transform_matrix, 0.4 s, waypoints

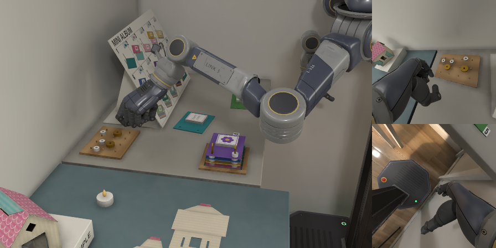R 103 -169 762, -65 4 -76, 76 7 -64, 96, tips 15 -12 123, 21 106 124, 4 106 125, -13 107 122, -28 104 102. L 605 311 882, 11 -14 -98, -77 -64 1, 11, tips 17 -28 106, 18 -66 107, 6 -43 74, -10 -41 66, -21 -39 60. Base. Camera 273 1249 1401, 19 -87 -46, -98 -21 0
right matrix: -0.028 0.762 -0.647 0.103 0.996 0.073 0.043 -0.169 0.080 -0.643 -0.761 0.762; gripper: 0.096; thumb: 0.015 -0.012 0.123; index: 0.021 0.106 0.124; middle: 0.004 0.106 0.125; ring: -0.013 0.107 0.122; little: -0.028 0.104 0.102
left matrix: 0.634 -0.765 0.109 0.605 -0.752 -0.644 -0.141 0.311 0.178 0.007 -0.984 0.882; gripper: 0.011; thumb: 0.017 -0.028 0.106; index: 0.018 -0.066 0.107; middle: 0.006 -0.043 0.074; ring: -0.010 -0.041 0.066; little: -0.021 -0.039 0.060
base: 0.000 0.000 0.000

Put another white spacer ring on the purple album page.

right matrix: -0.028 0.762 -0.647 0.103 0.996 0.074 0.045 -0.169 0.082 -0.643 -0.761 0.762
left matrix: 0.602 -0.787 0.136 0.706 -0.768 -0.617 -0.173 0.302 0.220 0.000 -0.976 0.867; thumb: 0.018 -0.028 0.106; ring: -0.010 -0.041 0.065
